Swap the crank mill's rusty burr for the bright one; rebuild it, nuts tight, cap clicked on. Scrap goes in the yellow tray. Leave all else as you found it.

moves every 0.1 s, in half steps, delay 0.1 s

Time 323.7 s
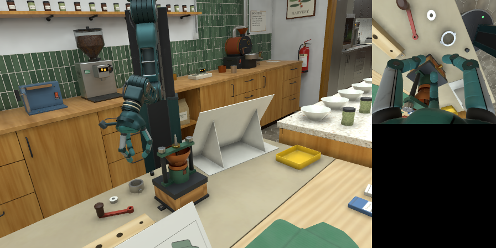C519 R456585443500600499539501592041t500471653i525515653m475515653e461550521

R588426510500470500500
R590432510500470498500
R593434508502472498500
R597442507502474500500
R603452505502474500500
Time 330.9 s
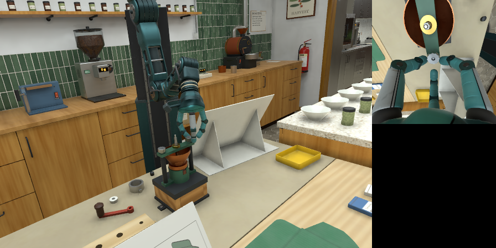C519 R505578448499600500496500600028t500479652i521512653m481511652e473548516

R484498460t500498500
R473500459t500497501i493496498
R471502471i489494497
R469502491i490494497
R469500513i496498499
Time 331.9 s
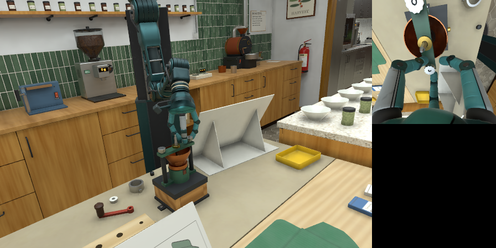C519 R496578449500600499496501600029t500476653i519511652m481511652e469549520

R536502514m501500500
R547502505t500504499m498501501
R548504497t500508498
R537504488t500511497
R517500476t500509497
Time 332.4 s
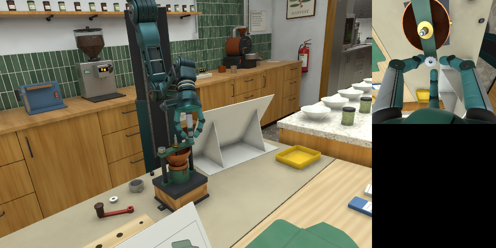C519 R503578449500600500497500600029t500475653i519511652m481511652e472548517

R498498464t500502499
R484498460t500498500
R473500459t500497501
R471502471i489494497
R469502491i489494497
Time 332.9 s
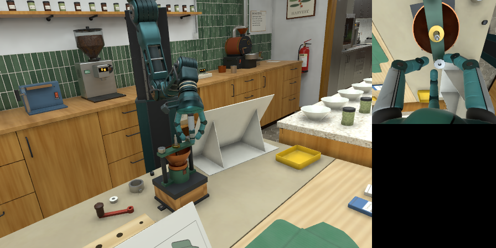C519 R501578442500600500497500600031t500478652i524514653m481511652e472547513

R469500513i496498499
R471500531i501500500
R478502539
R494502535m509495497
R512500517m510494497
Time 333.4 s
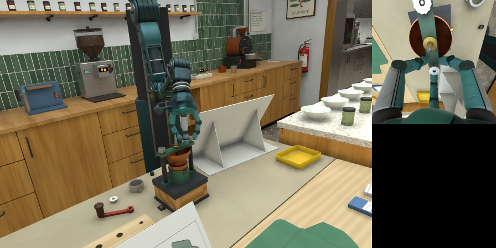C519 R496578447500600499496501600031t500477652i519511652m477513653e469549518

R522500498m508495497
R523502487m503499499
hold
hold
Rm499500500
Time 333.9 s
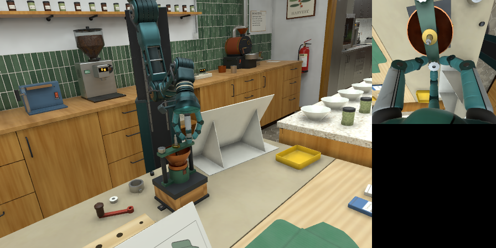C519 R500578446500600500496500600027t500477652i519511652m482510652e471548517

Rm498501501
hold
R502500498
R505500487500502500500
R502500478500504500500
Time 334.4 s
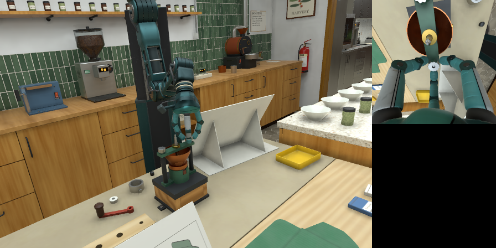C519 R500578446500600500496500600028t500477652i519511652m481511652e471548516

R488500479500504500500
R475500489500504500500
R471500507500506500500
R474502523500506502500m506497498
R484504536500506502500m510494497
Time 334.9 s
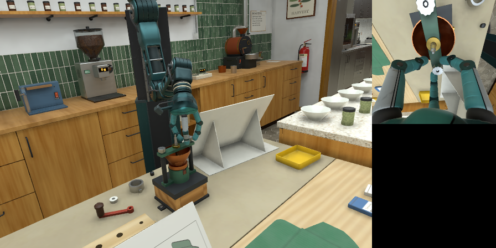C519 R497578444501600500501500600035t500477652i520511652m472516655e470548516

R496502539500504502500m513493496
R511500531500504500500m512493496
R526500521500504500500m506497498
R539502508502506500500m499501500
R548502499502504500500t500506498m496502501
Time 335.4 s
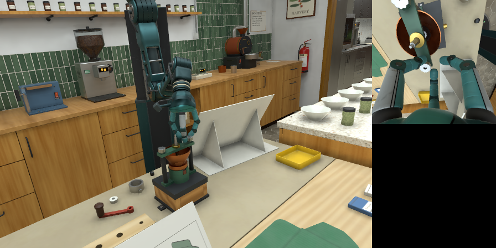C519 R497578450500600499506501600030t500471654i520511652m485509651e470549520

R547504489502502500500t500510497
R532504482502502500500t500512497m498501501
R511500471500504500500t500509498
R490498463500506498500t500500501
R474498463t500497501
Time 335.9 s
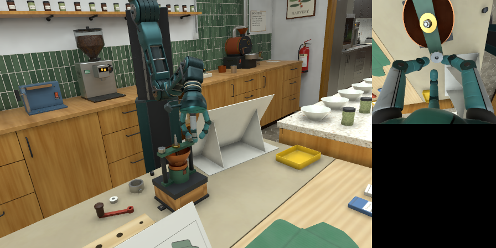C519 R505578446499600501510499599031t500481652i526515654m481511652e474547514

R468500463498504498500t500496501i492495498
R467502477498504500500i489493497
R468502500500504500500i490494497
R472500521500504500500i496498499
R476498535500506502500i501500501
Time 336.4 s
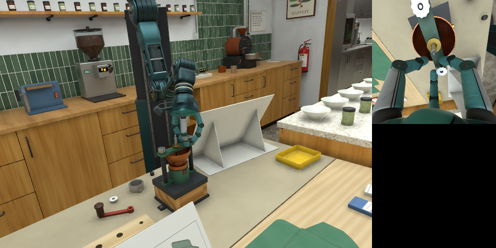C519 R498578441501600500514500599029t500478653i517510652m478513653e472547514

R483500546
R493502545502504502500i502501501m509495498
R510502533500504500500m511494497
R526502519500506500500
R539502506m501499500
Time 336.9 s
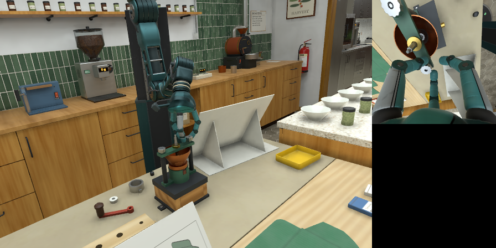C519 R497578451500600499520501598028t500474653i519511653m482510652e471549519

R546502495502504500500m498501501
R547502487t500508498
R536504480502504500500t500511497m498501500
R515500472500504500500t500510497
R492498467500504500500t500503499
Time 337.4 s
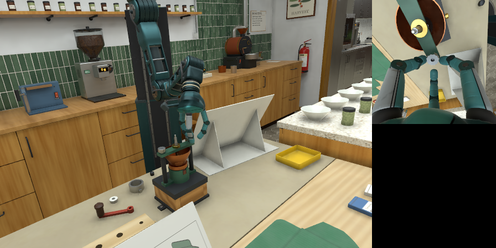C519 R505578447499600500523500597028t500479652i521512653m481511653e475547514

R474498465500506498500t500499500
R462498466t500497501i495497498
R461500476498504500500i490494496
R467502496500504500500i490494496
R474502517500506500500
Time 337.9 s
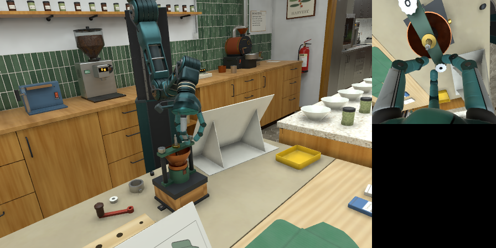C519 R498578441500600500528500596029t500478652i520512652m480511652e474547512

R480500534i500500501
R487500546500504502500i502501501
R495502545500504502500m509495498
R511502531500506502500m511494497
R526502517502506500500m508495497
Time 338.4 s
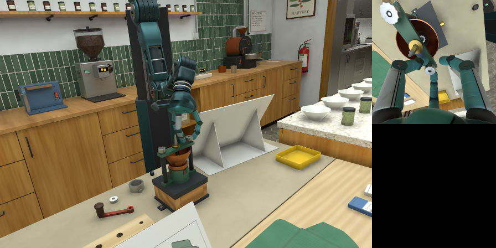C519 R497578450500600500532500595028t500477653i519511652m480511653e471548518

R537502504502504500500m501499499
R542502495502504500500m498501500
R543502485502504500500t500507498m497502501
R534502478502502500500t500511497
R513502472500504500500t500511497
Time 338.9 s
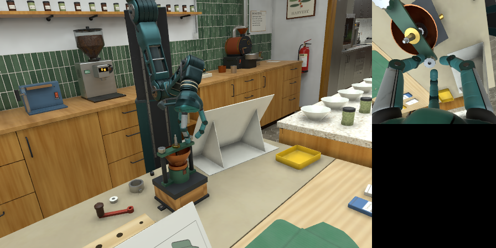C519 R505578447500600500536500593029t500476653i519511652m481511652e476547513

R492500467500506500500t500505498
R474500469500506498500t500499500
R465500472t500497501
R466502488498502498500i491495497
R479502506i489494497
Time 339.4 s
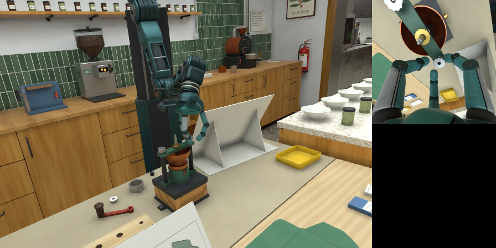C519 R499578442501600500540499592031t500478652i524514654m481511652e476546511

R496500521i491495497
R511498525i496498499
R510500521
hold
Ri501500500
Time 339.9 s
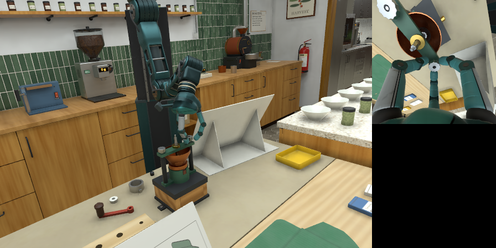C519 R500578447500600500540500591027t500478652i517510652m480512652e474547514

R500500496i502501501
hold
hold
Rt500505500i496498500m504498500
hold
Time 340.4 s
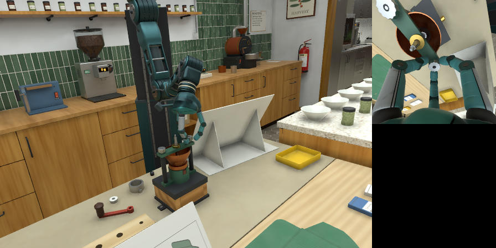C519 R500578446500600500540500591027t500479653i518511653m481511652e475547514

Rt500505500i495497500m504498500
Rt500500499i500500499m504497500
Rt500505498i494497497m505497498
Rt500509496i489494494m510494495
hold
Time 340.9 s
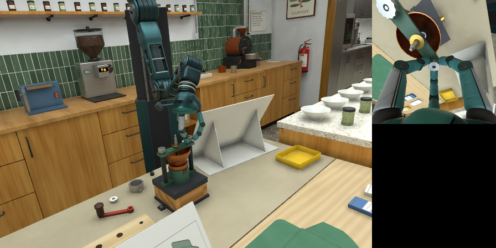C519 R500578446500600500540500591021t500481653i516509652m484509653e475547514

hold
R500500500500478500500
R500500500500442500500
R500498500500430500500
R500496500500446500500t500510496i489493495m509495495
R500492500500466500500t500511495i487492494m511494494
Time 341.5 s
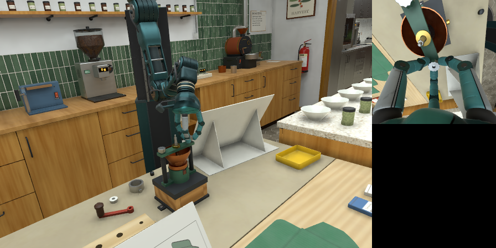C519 R500578446500600500503500600021t500481653i516509652m484509652e471548516

R500490500500474500500t500512495i486492493m513492493
R502490500500480498500i487492493
hold
hold
R502500500500500500500
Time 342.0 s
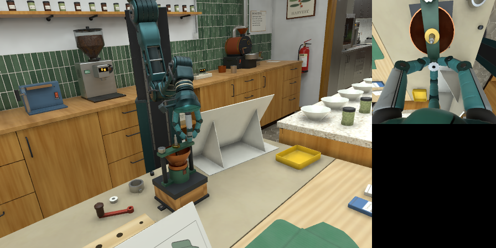C519 R500576446500600500489500599020t500481653i515509652m483510652e471548516

Rt500510496i490493495m512493494
R502492500t500508497i492495496m509494495
R500476500t500509496i490494495m511493494
R497468508500502500500t500511495i489493494m512493493
R491476525500506500500t500510496i490494495m511493494
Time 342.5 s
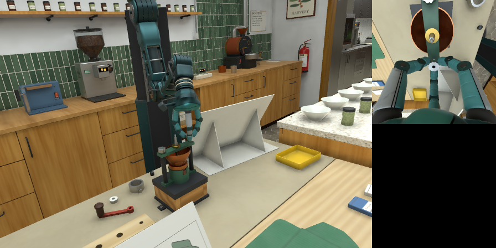C519 R500573446500600500489500599021t500481653i515509652m483510652e471548515

R483500546500512500500t500508496i492494495m510494495
R475526567500520500500
R469548580500526502500
R467562584500532502500i492495496
R467574580500536500500
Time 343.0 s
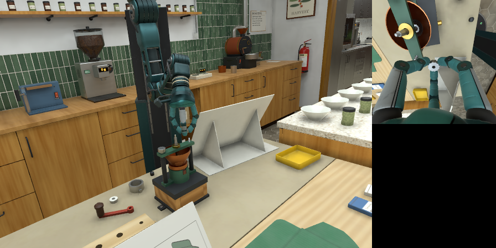C519 R494578461500600500505500600021t500481652i515509652m483510652e463551531

R468582576502538500500
R469586570502538500500
R473590565500538502500
R476596559500536502500
R479602549500534500500
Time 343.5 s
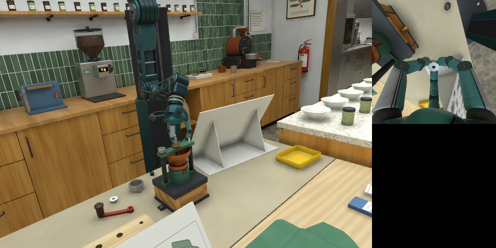C519 R487600480499600500538500593021t500481652i515509652m483510652e451550547

R484602536500530500500t500510496i491494495m511493494
R490596523500526500500i489493494m512492493
R497580512500518500500t500512495i488492494m514491492
R500554504m513491493
R500534500m513491493
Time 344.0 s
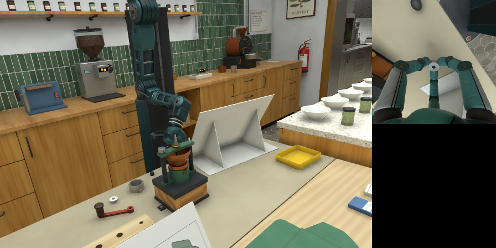C519 R484625487499600501557500582020t500481652i515509652m483510652e450550547

R500524500m513491493
R498516500t500508496i492495496m509493495
R500506500m509493495
Rm509493495
Rt500508497m510493495
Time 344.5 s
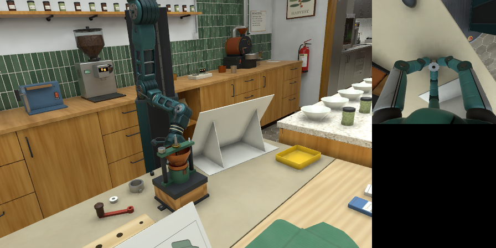C519 R484628487499600501557500582021t500481652i515509652m483510652e451550546

R500500500m510493495
Rt500504499i496497499m505496498
R500502500t500500499i499500500m500500501
Rt500499500i501500500m499500500
R500500500t500499499i501501499m499501499
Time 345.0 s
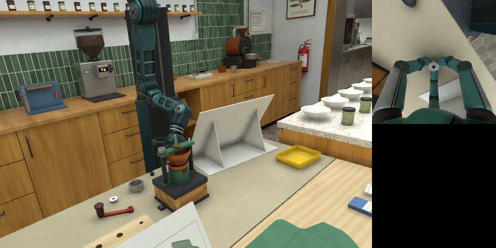C519 R484629487499600501557500582023t500480653i516509653m482510653e451550546

R500498500t500498500i502501499m498501499
R500496500t500497500i502501500
R500494500t500495500i505503500m496503500
R500490500m497502500
R500484500i504502500
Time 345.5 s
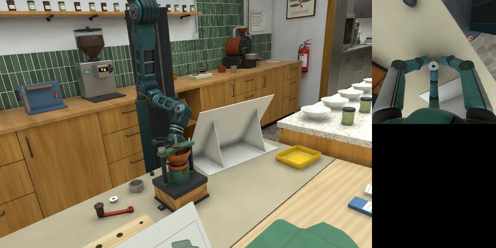C519 R484627487499600501557500582033t500475652i521512652m478513652e450550546

R500476500
R500458498
R501430492500502500500
R502406482
R505396469500504500500
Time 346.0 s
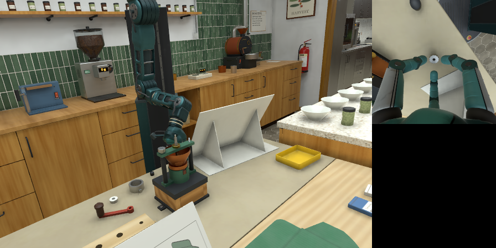C519 R484616485500600500558500582035t500474652i523513652m478513652e450549548

R505394455500504500500
R506398445500504500500
R505402435500504500500
R504408431500506500500
R502412423500506500500
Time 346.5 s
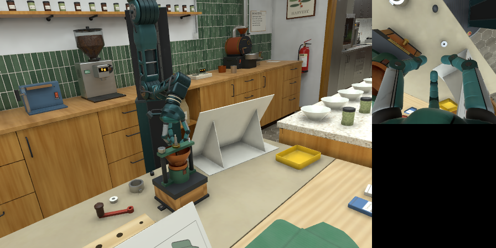C519 R485587471500600500561500579035t500474652i523513652m478513652e460551536

R497414418500506502500
R494422412500504502500
R490428409500504500500
R485438403500504500500
R481450398500504500500
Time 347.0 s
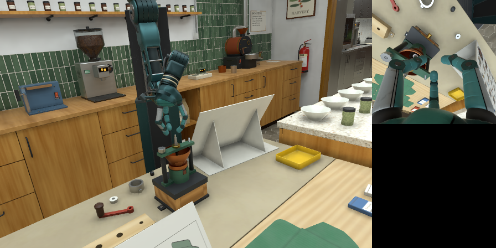C519 R483568448501600500564500577035t500474652i523513652m478513652e472547511

R477472402500504500500
R476498412498504500500
R479528434
R488554461498502500500
R494560483498502500500
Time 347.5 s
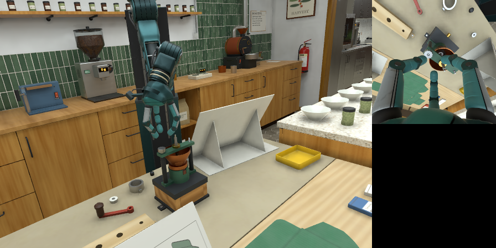C519 R478568429500600501566499575035t500474652i523513652m478513652e472541498

R498546496
R500530500
R502522500
R500516500
hold
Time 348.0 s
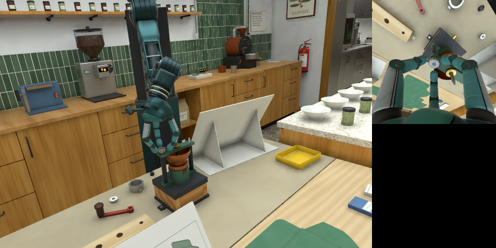C519 R478578428500600500567500574035t500474652i523513652m478513652e471543500

hold
hold
Rt500503500i498499500m502499500
R500502500t500502499i498499499m502499499
Rt500506498i493496497m507496497
R500500500t500499500i501500500m499500500
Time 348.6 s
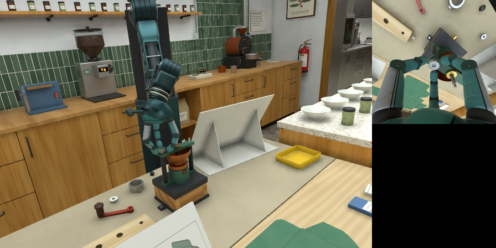C519 R477578428500600500567500574032t500476652i521512652m479512652e471543500

R500496500t500503499i497498499m503498499
R502496498t500506498i493496497m507496497
R503498490t500509497i489493495m511493495
R502502480
R489500475t500506498i489494496
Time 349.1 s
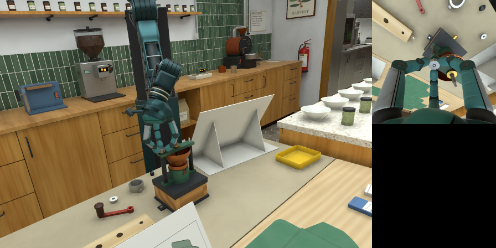C519 R478578427500600501567500574021t500483650i519511651m485509649e472542499

R476500479i488493495m507496497
R469502493t500502499
R471504511t500491504i499499501m496502503
R483504528m498501502
R490506533
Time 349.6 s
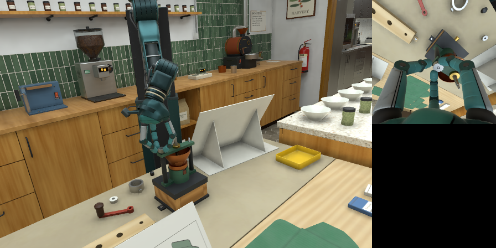C519 R474577426501600498567500574029t500480652i518510652m475514653e470543501

R495508529m505497500
Rm510494498
Rm512493497
Rm513492496
Rm514492496
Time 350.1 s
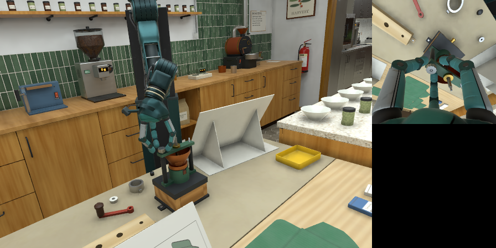C519 R474577430501600499567500574034t500477652i519511653m473516655e469544503

R496500498500500500500m515491495 B500500500
Rm516491495
Rm517490494
Rm517490493
hold
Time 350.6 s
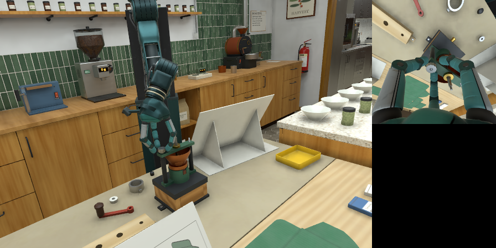C519 R475577430501600499566500575031t500477652i519511653m476514655e470544503

R488500501m517490492
R483502506502502502500m518490492
R483504512m518490491
R496504517502502504500m519489491
R510502515m520489490
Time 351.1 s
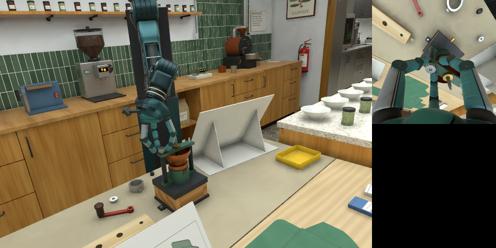C519 R475578432500600500567500575029t500477652i519511653m480512653e470544504

R522500502
R527498489
R529500475m503498498
R530500462t500504499m499501501
R523500451t500507498m494503504
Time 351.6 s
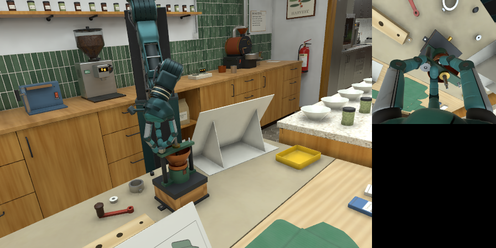C519 R478578432498600502568499573020t500470655i519511653m497502643e472543501

R513500440t500510497m489506507
R499500434t500512496m485509508
R486500429t500514496m483510509
R504512477502500500500t500514495m481511509
Rt500514495m480512510
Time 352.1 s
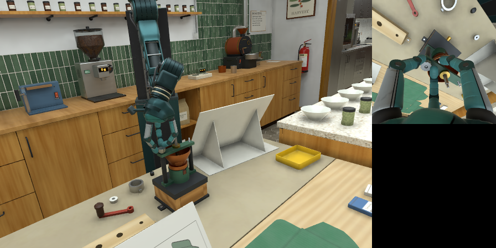C519 R477578432499600504567498574021t500473654i519511653m494504645e472542499

R510516477504500500500t500513495m478513510
Rt500512496m484509506
hold
R509494513498498500500t500499499i504502500m496502501
R505480511496498498500t500499499m505497498
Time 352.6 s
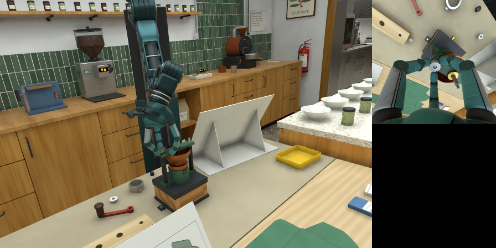C519 R478579428498600505568498573035t500479652i520511653m470517656e473542498

R501468506494496499500t500502497m507496497
R502462502494496499500
R506468501494498499500t500502499
R506482503t500496502
Rt500495503
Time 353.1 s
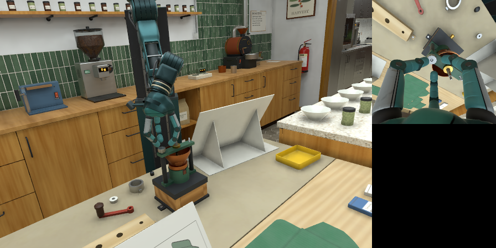C519 R479571429499600499567501575034t500478651i523513653m476514653e473542499

R500500500
Rt500498501
hold
hold
R500510498
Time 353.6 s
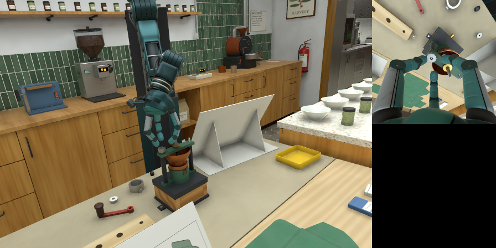C519 R479571429499600500567501575036t500474653i523513653m477514653e473542499

R498522496502500498500
R495532494
R493530493
R493522495
hold
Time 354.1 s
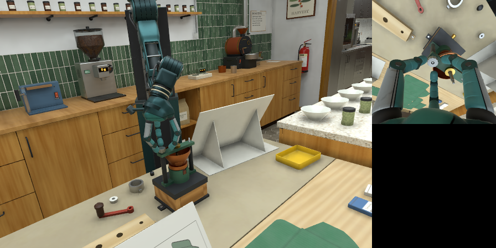C519 R478577428500600501567499575037t500474653i523513653m477514653e472542500

hold
hold
hold
Rt500502500i497499500m502499500
R500502498t500502499i497498499m503498499
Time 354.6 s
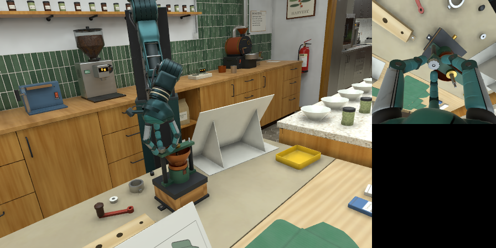C519 R478578428500600501567500575036t500474653i523513653m477513653e471542500

Rt500506498i492495497m507496497
R500498500t500501500i498499500m501499500
Rt500504499i495497498m505497498
R500496498t500506498i491495496m508495497
R501500488t500510496i487493494m512493495
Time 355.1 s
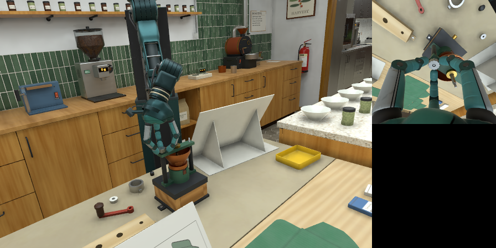C519 R478578428500600501567499575023t500480651i517510651m484510650e472542500

R500500480t500498501i502501501m497502502
R489500477t500496502i503502501m495503503
R478500480t500494503i501501501m494504503
R474504497t500498501m497502501
R480502518i497498499
